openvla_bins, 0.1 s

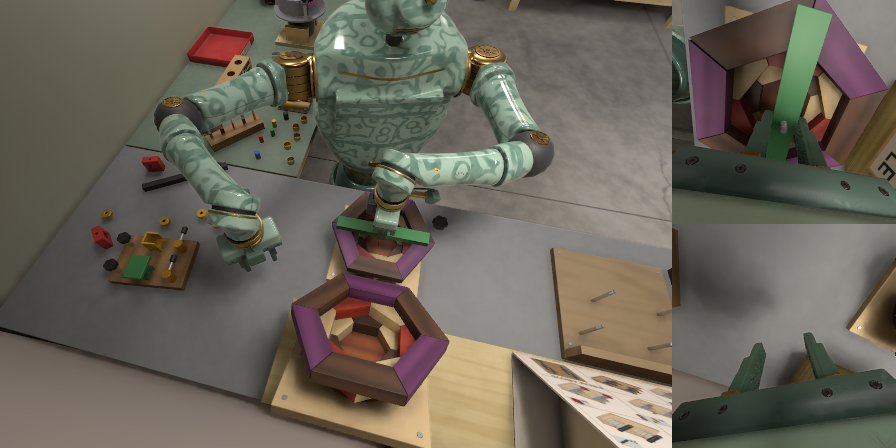R -167 80 705, 0 49 87, 91 -36 21, 50. L 112 11 761, 0 50 86, -23 84 -49, 29. Base. Camera 790, -1 -50 -87

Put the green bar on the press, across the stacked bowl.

130 125 124 128 126 125 115 128 128 128 127 128 128 95 128 128 128
